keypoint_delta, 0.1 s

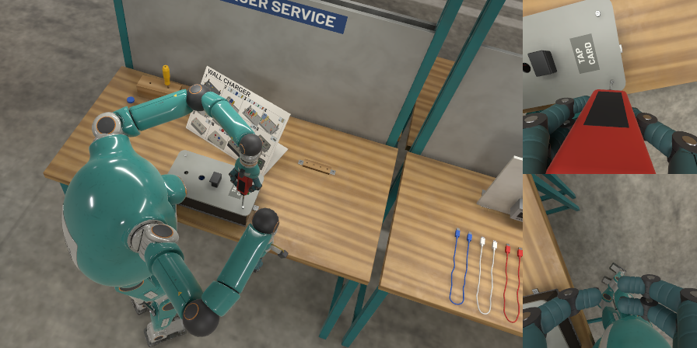R 106 1417 686, 0 100 0, -49 1 -87, 15, tips 0 -17 129, 12 15 130, -12 15 130. L 60 1484 1002, -3 100 2, 84 3 -55, 35, tips 0 25 144, 12 -27 146, -12 -27 146. Base. Camera 1737, 6 81 58, 100 -8 0

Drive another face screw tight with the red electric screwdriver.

R500500500498500496502500503t500500500i500500500m500500500 L499499502489500506514502490t500457475i500537485m500536485 B500500500
